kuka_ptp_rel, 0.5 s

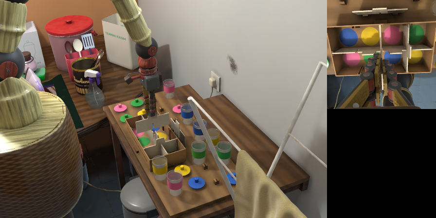R joints -20 22 42 95 1 21 12, 493 172 187, 0 0 -100, 14 -99 0, 2. Torso joints 418. Base. Camera 253 -1132 1085, 18 81 -56, 97 -25 -5

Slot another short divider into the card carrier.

PTP_REL {A1 0.17, A2 1.08, A3 0.32, A4 -0.65, A5 0.21, A6 -0.49, A7 -0.51}
GRIP(0.0)
